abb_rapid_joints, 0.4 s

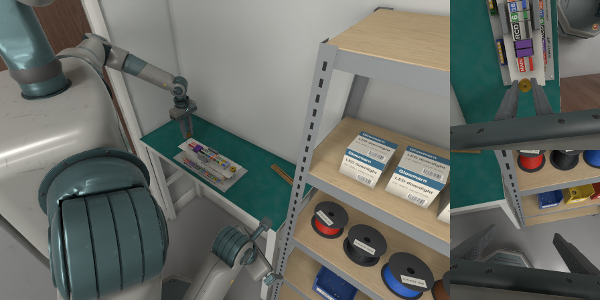R joints -18 9 -17 143 1 -95 20, 372 -161 133, 46 12 -88, 3 -99 -12, 128. L joints 56 80 -91 105 -106 59 139, 422 548 117, 0 0 -100, -94 -34 0, 26. Torso joints 902. Base. Camera 122 -442 883, 34 67 -66, 87 -49 -5
T_ROB_R: MoveAbsJ [-17.8,9.0,-16.6,142.9,0.8,-94.8,19.7], vmax, fine, tool0;
T_ROB_R: g_MoveTo 128.0;
T_ROB_L: MoveAbsJ [56.0,80.4,-90.6,104.9,-106.1,58.6,139.0], vmax, fine, tool0;
T_ROB_L: g_MoveTo 26.2;
Set_torso [901.7];
Set_base [0.0,0.0,0.0];

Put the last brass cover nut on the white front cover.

T_ROB_L: MoveAbsJ [53.2,80.5,-91.0,102.8,-107.0,55.4,148.2], vmax, fine, tool0;
T_ROB_L: g_MoveTo 14.3;
